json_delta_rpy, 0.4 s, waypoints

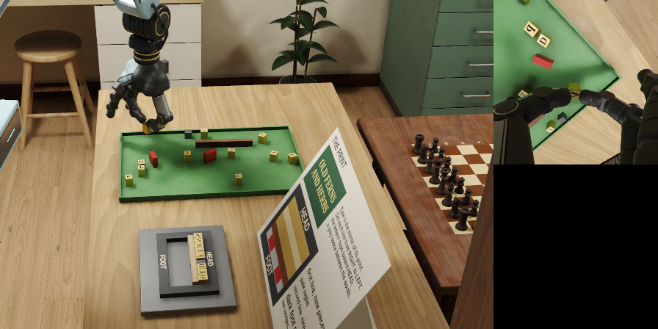R 432 363 86, -5 5 -100, -76 64 7, 10, tips 0 -19 158, 30 98 175, 0 15 160, -30 97 175. Camera 698 -1245 1030, -1 84 -55, 100 3 3

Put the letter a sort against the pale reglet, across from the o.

{"arm": {"position": {"x": 33.7, "y": -121.0, "z": 0.3}, "rotation": {"roll": -0.3, "pitch": 0.3, "yaw": -31.5}, "grip": 0.00, "thumb": {"thumb_x": 0.0, "thumb_y": 4.9, "thumb_z": -2.5}, "index": {"index_x": 0.0, "index_y": -3.0, "index_z": 1.0}, "middle": {"middle_x": 0.0, "middle_y": -7.7, "middle_z": -3.6}, "ring": {"ring_x": 0.0, "ring_y": -3.0, "ring_z": 1.6}}}
